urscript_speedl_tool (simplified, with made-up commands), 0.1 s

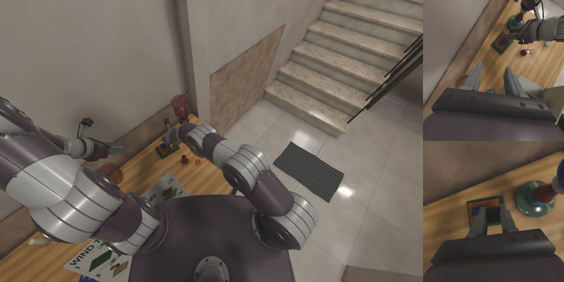R -240 798 518, -34 82 46, 80 0 60, 30. L -398 585 340, 19 84 51, 93 1 -37, 48. Base. Camera 893, 0 84 54, 100 0 0

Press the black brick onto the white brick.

right: speedl(in_tool([0.026, 0.000, -0.032, 0.00, 0.00, 0.00]), a=5)
right: rq_move(208)
left: speedl(in_tool([0.000, -0.005, 0.004, 0.00, 0.00, 0.00]), a=5)
left: rq_move(124)
set_base([0.000, 0.000, 0.00])
